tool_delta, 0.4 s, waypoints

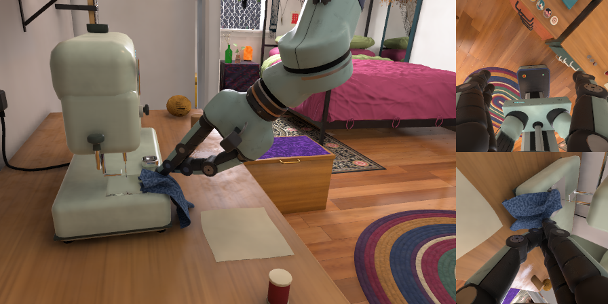R -61 242 522, -63 73 25, -72 -68 18, 0, tips 0 22 174, 15 30 192, -15 28 192. L 438 -52 -67, 0 100 0, -87 0 50, 152, tips 0 92 177, 15 -91 178, -15 -91 178. Camera 320, 1 36 93, 100 -4 0

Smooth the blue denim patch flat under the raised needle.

R496500508502498502500t500524485i500472495m500490499 L501501500500500500500
